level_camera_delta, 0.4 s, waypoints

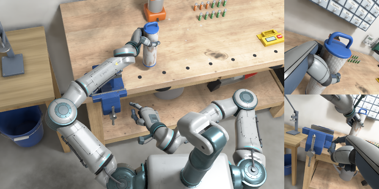R 37 1153 601, -48 84 26, -10 -35 93, 0, tips 33 78 94, 29 110 116, 6 29 74, -8 26 69, -19 29 64. L 111 1039 940, 83 44 36, 39 1 -92, 45, tips 15 -16 122, 21 -77 123, 4 -74 123, -12 -78 119, -28 -77 107. Camera 2124, 5 85 53, 100 -6 0

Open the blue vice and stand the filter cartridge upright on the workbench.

R500500499500500500500t500500500i500500500m500500500r500500500l501500500 L500537505500499500486t499483496i500504500m500507498r501504499l502502500
